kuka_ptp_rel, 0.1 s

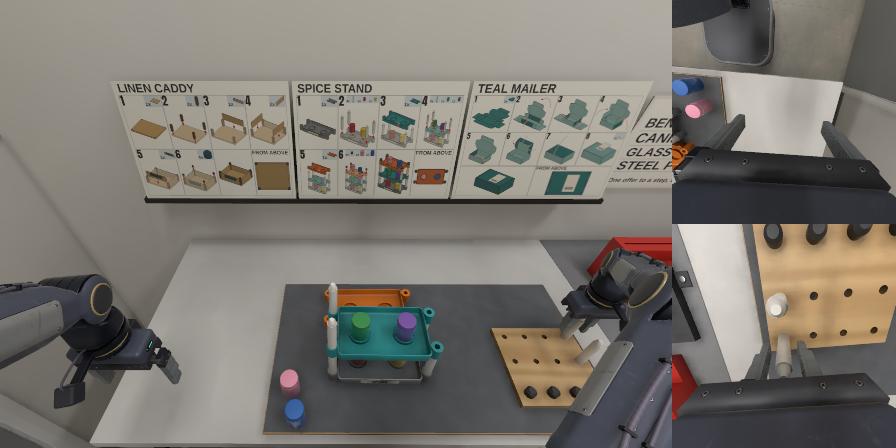R joints 38 52 -9 56 -9 59 -39, 479 -598 75, 0 0 -100, 0 100 0, 37. L joints -9 -1 -30 124 -25 52 -7, 298 347 218, 0 0 -100, 0 100 0, 110. Torso joints 586. Base. Head 0 41. Camera 57 -1 788, 75 0 -66, 0 -100 0

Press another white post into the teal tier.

R: PTP_REL {A1 0.04, A2 0.08, A3 0.01, A4 -0.14, A5 0.02, A6 0.10, A7 -0.04}
R: GRIP(0.1)
